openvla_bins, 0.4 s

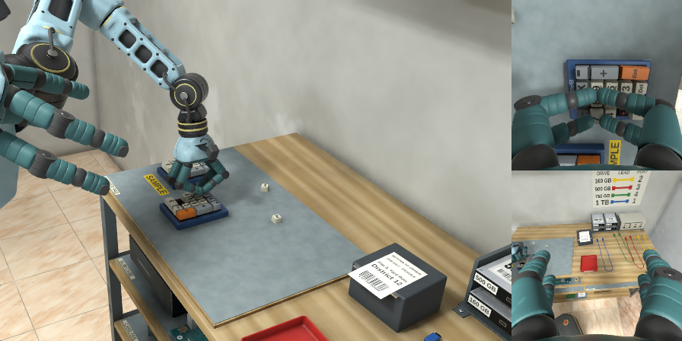R -156 -34 555, 76 26 60, 46 45 -77, 112, tips 19 -66 131, 19 66 131, -19 66 131, -19 -66 131. L -118 52 1276, 6 95 31, -85 21 -48, 0, tips 19 7 108, 19 -7 108, -19 -11 109, -19 11 109. Base. Camera 705, 5 -88 -48

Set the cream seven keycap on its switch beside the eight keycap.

128 128 128 128 128 128 255 128 128 128 128 128 128 128 128 128 128 128 128 128 133 130 128 128 128 0 128 129 128 128 129 127 128 130 127 128 126 126 128 128 128
